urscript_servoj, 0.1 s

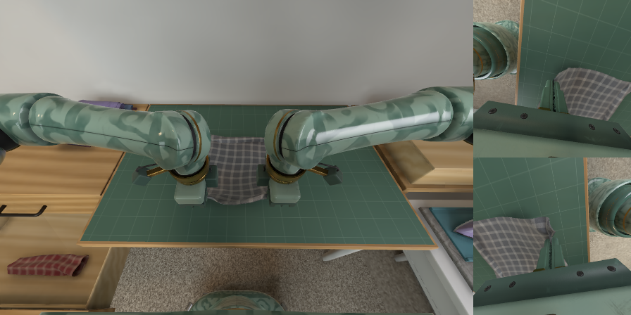R joints 101 30 -96 130 114 -104 43, 371 -84 896, 8 1 -100, -100 0 -8, 2. L joints 98 30 -93 130 115 -108 45, 368 82 895, 7 -1 -100, 100 0 7, 2. Torso joints 254. Base. Head 0 52. Camera 178 0 1282, 62 0 -78, 0 -100 0
servoj([1.7601, 0.5254, -1.6683, 2.2684, 1.9890, -1.8192, 0.7552]) # right
rq_move(250) # right
servoj([1.7091, 0.5202, -1.6217, 2.2669, 2.0084, -1.8809, 0.7828]) # left
rq_move(251) # left
set_torso([0.254])
set_base([0.000, 0.000, 0.0000])
set_head([0.0017, 0.9006])

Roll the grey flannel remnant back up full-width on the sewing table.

servoj([1.8117, 0.5260, -1.6552, 2.2854, 2.0329, -1.8274, 0.7722]) # right
rq_move(252) # right
servoj([1.7686, 0.5106, -1.6169, 2.2840, 2.0558, -1.8928, 0.8136]) # left
rq_move(254) # left
set_head([0.0017, 0.9019])
